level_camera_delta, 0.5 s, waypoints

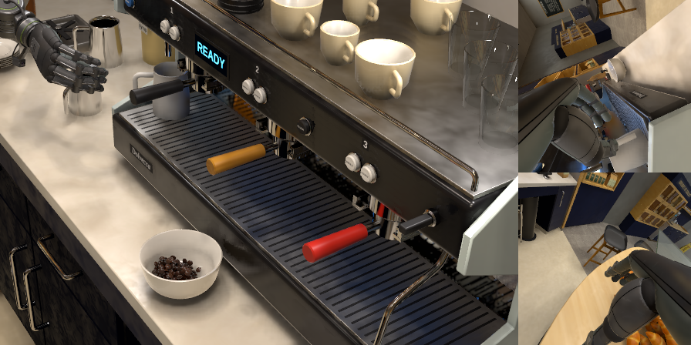R -1024 652 859, 0 100 0, 65 0 -76, 114, tips 18 -13 147, 25 124 148, 5 125 149, -15 125 145, -33 123 122. L -307 842 1627, 95 31 2, -1 -3 100, 32, tips 18 -30 148, 25 -80 149, 5 -81 149, -15 -81 145, -33 -83 130. Camera 1041, 2 55 84, 100 -4 0

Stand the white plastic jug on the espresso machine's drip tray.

done
